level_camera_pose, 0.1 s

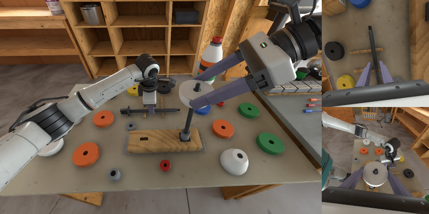R 94 209 257, -70 70 16, 23 0 97, 88. L -45 449 418, -1 98 22, 4 22 -98, 30. Base. Head 0 46. Camera 489, 0 72 69, 100 0 0
R524552314430570516523500597088 L489612354499598522504522402030 B500500500 E500500

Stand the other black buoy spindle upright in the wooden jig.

R524564314430570516523500597076 L489615355499598522504522403030
